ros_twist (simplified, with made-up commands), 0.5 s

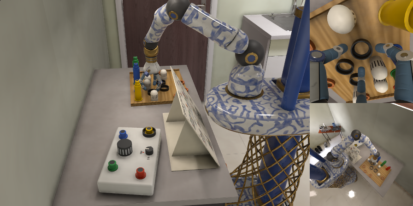R 444 -311 851, 0 0 -100, 65 -76 0, 65, tips 0 -40 147, 35 20 147, -35 20 147. Base. Camera 494 1039 1552, -4 -86 -51, -100 6 -3

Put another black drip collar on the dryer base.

twist: {linear: {x: 0.002, y: -0.001, z: -0.001}, angular: {x: 0.00, y: 0.00, z: 0.00}}
gripper: {position: 0.066}
thumb: {thumb_x: 0.000, thumb_y: 0.000, thumb_z: 0.000}
index: {index_x: 0.000, index_y: 0.000, index_z: 0.000}
middle: {middle_x: 0.000, middle_y: 0.000, middle_z: 0.000}
cmd_vel: {linear: {x: 0.000, y: 0.000}, angular: {z: 0.000}}
